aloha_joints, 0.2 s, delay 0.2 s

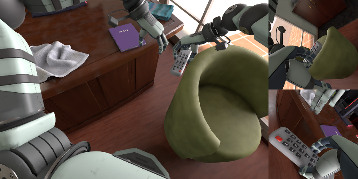R joints 123 13 47 67 16 -58 -75, 557 -23 854, -16 1 -99, 17 98 -2, 40, tips 13 11 104, 20 64 105, 5 64 105, -8 36 47. L joints 135 32 55 87 36 -54 -107, 507 102 914, 12 -2 -99, 12 99 0, 67, tips 13 1 105, 20 -79 105, 5 -79 105, -9 -34 55. Torso joints 518. Camera 120 25 1237, 50 18 -85, 35 -94 0
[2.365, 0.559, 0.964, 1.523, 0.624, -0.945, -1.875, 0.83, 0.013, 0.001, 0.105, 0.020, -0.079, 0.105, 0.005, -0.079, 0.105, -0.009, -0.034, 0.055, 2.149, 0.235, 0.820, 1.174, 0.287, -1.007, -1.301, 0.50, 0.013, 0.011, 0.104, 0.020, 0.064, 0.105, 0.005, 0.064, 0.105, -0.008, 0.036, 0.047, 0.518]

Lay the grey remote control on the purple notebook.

[2.365, 0.560, 0.964, 1.523, 0.624, -0.945, -1.875, 0.83, 0.013, 0.001, 0.104, 0.020, -0.079, 0.105, 0.005, -0.079, 0.105, -0.009, -0.034, 0.055, 2.122, 0.174, 0.828, 1.095, 0.265, -1.057, -1.304, 0.31, 0.015, 0.045, 0.094, 0.018, 0.045, 0.100, 0.004, 0.048, 0.100, -0.008, 0.035, 0.047, 0.518]
